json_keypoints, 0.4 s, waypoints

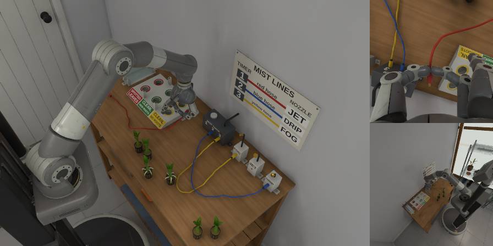R 617 233 143, -7 -9 -99, -53 84 -4, 0, tips 0 -14 158, 30 95 176, 0 9 160, -30 95 176. Camera 239 -674 1258, 25 59 -77, 92 -39 0
{"arm": {"points": [625.2, 243.9, 262.2, 622.4, 224.2, 143.5, 611.7, 241.1, 142.6], "thumb": [0.0, -14.0, 157.8], "index": [30.3, 95.1, 176.4], "middle": [0.0, 8.7, 160.0], "ring": [-30.3, 94.7, 176.5]}}

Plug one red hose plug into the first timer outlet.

{"arm": {"points": [653.8, 198.5, 182.6, 657.5, 183.4, 63.2, 650.9, 202.2, 62.3], "thumb": [0.0, -5.3, 152.8], "index": [30.3, 94.7, 176.6], "middle": [0.0, -4.3, 152.6], "ring": [-30.3, 95.5, 176.0]}}
